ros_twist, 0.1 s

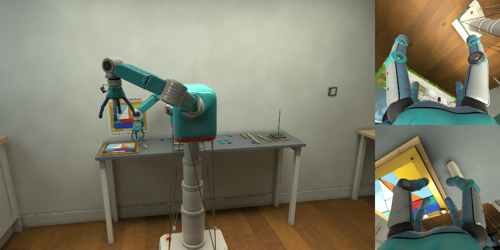R 374 -509 73, 0 -1 -100, -36 93 -1, 49, tips 0 -31 123, 31 0 123, 0 31 123, -31 0 123. L 389 428 485, 0 0 -100, 0 -100 0, 126, tips 0 73 123, 73 0 123, 0 -73 123, -73 0 123. Base. Camera 227 1594 738, -12 -96 -26, -99 13 -2

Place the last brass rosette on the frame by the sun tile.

right_twist: {linear: {x: -0.063, y: -0.254, z: 0.000}, angular: {x: 0.02, y: -0.03, z: -1.55}}
right_gripper: {position: 0.049}
right_thumb: {thumb_x: 0.000, thumb_y: 0.000, thumb_z: 0.000}
right_index: {index_x: 0.000, index_y: 0.000, index_z: 0.000}
right_middle: {middle_x: 0.000, middle_y: 0.000, middle_z: 0.000}
right_ring: {ring_x: 0.000, ring_y: 0.000, ring_z: 0.000}
left_twist: {linear: {x: 0.000, y: 0.000, z: 0.000}, angular: {x: 0.00, y: 0.00, z: 0.00}}
left_gripper: {position: 0.126}
left_thumb: {thumb_x: 0.000, thumb_y: 0.000, thumb_z: 0.000}
left_index: {index_x: 0.000, index_y: 0.000, index_z: 0.000}
left_middle: {middle_x: 0.000, middle_y: 0.000, middle_z: 0.000}
left_ring: {ring_x: 0.000, ring_y: 0.000, ring_z: 0.000}
cmd_vel: {linear: {x: 0.000, y: 0.000}, angular: {z: 0.00}}
